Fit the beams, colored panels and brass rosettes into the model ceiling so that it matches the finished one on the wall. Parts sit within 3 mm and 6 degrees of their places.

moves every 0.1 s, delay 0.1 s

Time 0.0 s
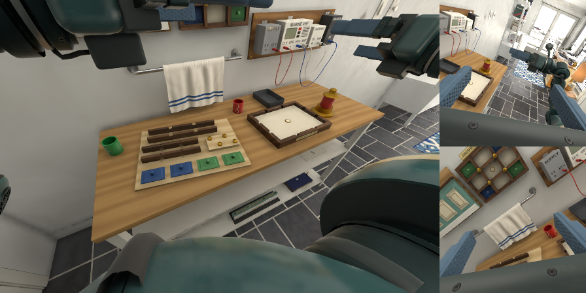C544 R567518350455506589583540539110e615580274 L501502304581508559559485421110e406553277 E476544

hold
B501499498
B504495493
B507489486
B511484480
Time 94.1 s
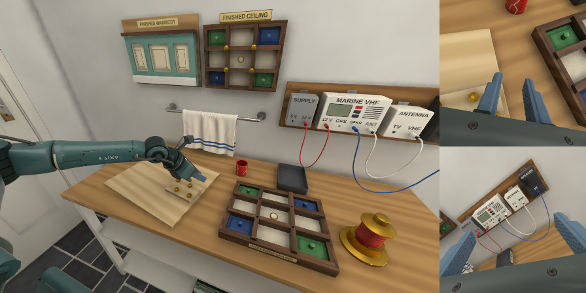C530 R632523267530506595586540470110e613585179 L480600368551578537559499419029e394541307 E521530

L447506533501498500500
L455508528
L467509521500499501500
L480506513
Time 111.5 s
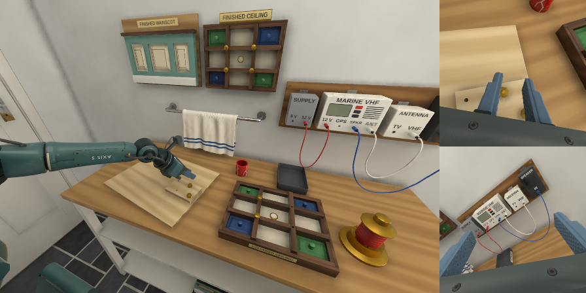C530 R632523267530506595586540470110e613586180 L471604375550577540562500421029e391541304 E521530

hold
hold
hold
L501509499
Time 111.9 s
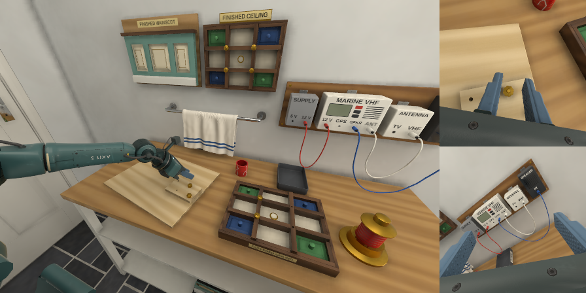C530 R632523267530506595586540470110e613586180 L470605375550577539561500421029e391541304 E521530

L501518499
L500522499
L500520499
L500518500
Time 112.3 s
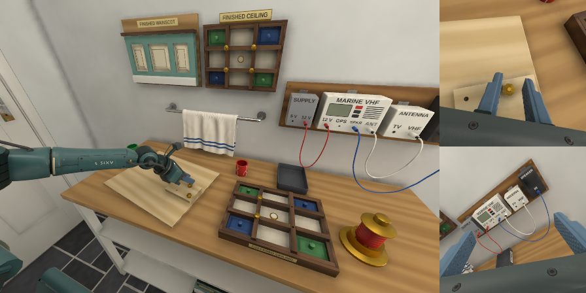C530 R632523267530506595586540470110e613586180 L470612375550577539561500421029e392543305 E521530

L500516500
L500510500
hold
hold
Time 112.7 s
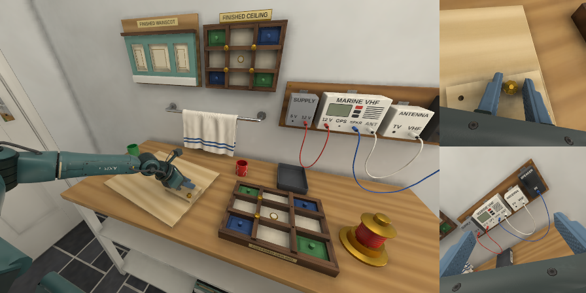C530 R632523267530506595586540470110e613586180 L470617375550577539561500421029e393544306 E521530

L500500500499500500471
hold
hold
hold
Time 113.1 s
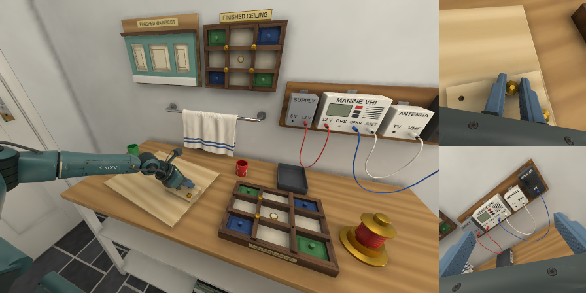C530 R632523267530506595586540470110e613586180 L470617375550577539561500421018e393544307 E521530

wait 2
L501488499
L506478498
L523474493501499500500
L540478488500498500500e513489513
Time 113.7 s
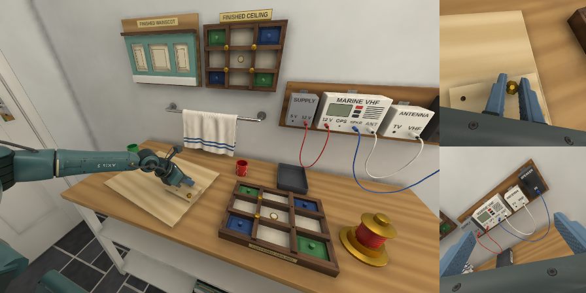C530 R632523267530506595586540470110e613586180 L471613375550577539561500421018e393543306 E521530

L551481484500497500500e523489521
L555484482500496500500e529490524
L557486482500496500500e535493526
L558487482500497500500e540494526
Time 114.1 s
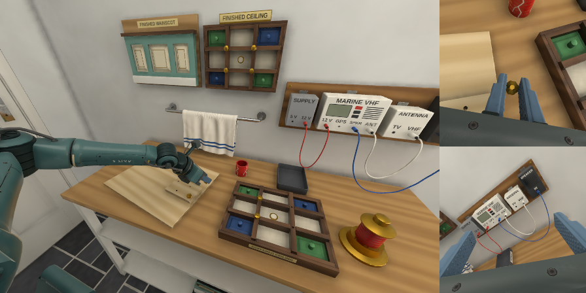C530 R632523267530506595586540470110e613586180 L491604368548577541565500424018e401539314 E521530

L558489482500497499500e545496525
L558490482500496499500e549497523
L558492481500496499500e553497520
L558494481500497499500e556498516
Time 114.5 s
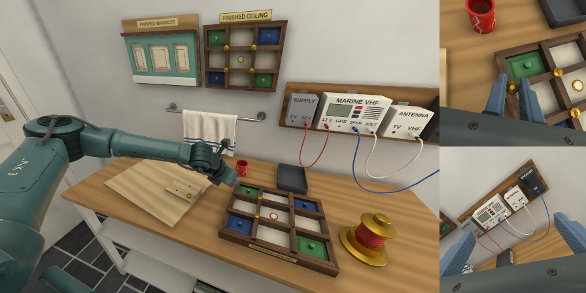C530 R632523267530506595586540470110e613586179 L516600361546577544568500427018e420537325 E521530

L558495482500497500500e558499512
L558497482500496500500e561500507
L558501481500496500500e562503502
L556505481500497499500e558508498
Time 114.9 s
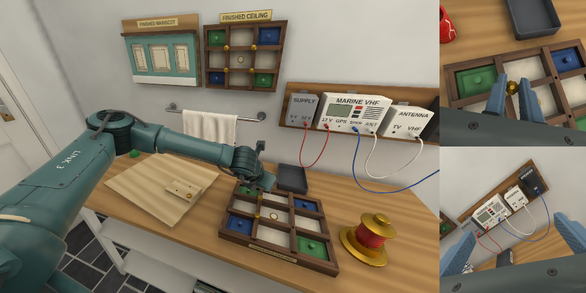C530 R632523267530506595586540470110e613586180 L542597353544577546572501431018e446536330 E521530

L548512484500498499500e551512495
L536519488500498499500e541513493
Re500500500 L520521494e524514495
L507519498500500500500
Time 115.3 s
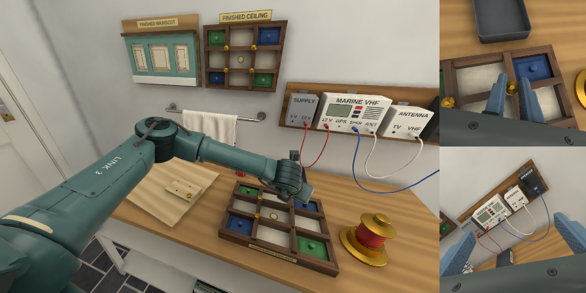C530 R632523267530506595586540470110e613585180 L563602347542577548575500434018e468540328 E521530

L500511500
L499505500
hold
hold
